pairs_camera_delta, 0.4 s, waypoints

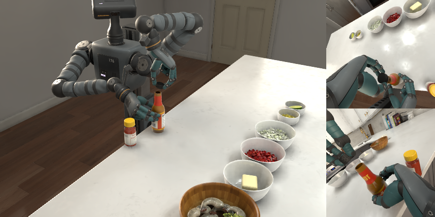R -25 18 1260, 91 40 14, -7 47 -88, 45, tips 15 16 124, 24 76 125, 6 77 125, -10 42 56, -22 42 51. L -11 -92 1204, -24 85 47, -97 -25 -5, 23, tips 15 -28 124, 24 -66 125, 6 -66 125, -10 -42 56, -22 -42 51. Camera 684, 0 -88 -47

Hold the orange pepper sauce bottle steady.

R: position x=+0 y=+0 z=+0 rotation rx=-0.2 ry=+0.3 rz=-0.2 grip=-15 thumb thumb_x=+1 thumb_y=+18 thumb_z=-3 index index_x=-2 index_y=-8 index_z=-1 middle middle_x=-1 middle_y=-9 middle_z=-2 ring ring_x=+0 ring_y=+0 ring_z=+0 little little_x=+0 little_y=+0 little_z=+0 | L: position x=-3 y=+14 z=+5 rotation rx=-0.2 ry=+0.3 rz=-0.1 grip=-14 thumb thumb_x=+1 thumb_y=-14 thumb_z=-3 index index_x=-1 index_y=+7 index_z=-3 middle middle_x=+0 middle_y=+6 middle_z=-2 ring ring_x=+0 ring_y=+1 ring_z=+1 little little_x=+0 little_y=+0 little_z=+0
